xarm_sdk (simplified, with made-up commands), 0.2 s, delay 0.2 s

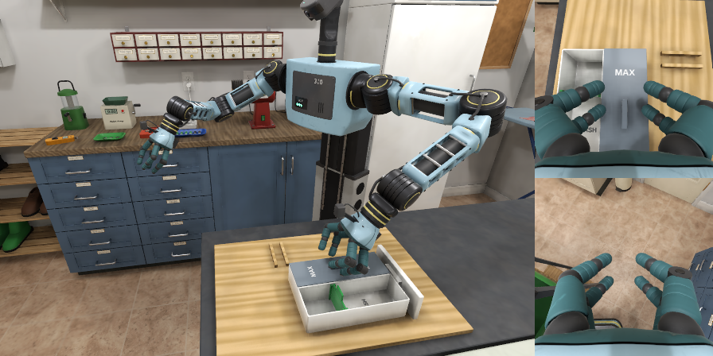R 642 -242 143, 64 -1 -77, -1 -100 0, 30, tips 19 -23 131, 19 23 131, -19 24 131, -19 -23 131. L 486 421 87, 56 -29 -78, -48 -88 -1, 44, tips 19 30 114, 19 -30 114, -19 -32 116, -19 32 116. Base. Camera 938 747 571, -57 -69 -45, -77 64 0
right.set_servo_cartesian([642.0, -241.9, 143.0, 179.7, -39.5, -0.5])
right.set_gripper_position(228)
right.move_thumb(18.6, -23.1, 131.4)
right.move_index(18.6, 23.1, 130.8)
right.move_middle(-18.6, 23.7, 130.9)
right.move_ring(-18.6, -23.2, 131.1)
left.set_servo_cartesian([485.9, 421.1, 87.2, -179.2, -39.2, -29.1])
left.set_gripper_position(333)
left.move_thumb(18.6, 30.2, 114.2)
left.move_index(18.6, -29.8, 114.1)
left.move_middle(-18.6, -32.1, 115.5)
left.move_ring(-18.6, 32.3, 115.7)
base.move(0.0, 0.0, 0.0)

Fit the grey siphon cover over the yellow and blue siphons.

right.set_servo_cartesian([641.6, -242.3, 143.1, 179.7, -39.5, -0.6])
right.set_gripper_position(226)
right.move_thumb(18.6, -23.2, 131.4)
right.move_index(18.6, 23.2, 130.8)
right.move_middle(-18.6, 23.6, 131.0)
right.move_ring(-18.6, -23.1, 131.2)
left.set_servo_cartesian([466.8, 412.3, 148.5, -179.1, -39.2, -29.2])
left.set_gripper_position(336)
left.move_thumb(18.6, 30.8, 114.3)
left.move_index(18.6, -29.8, 114.3)
left.move_middle(-18.6, -30.9, 114.4)
left.move_ring(-18.6, 30.2, 114.6)
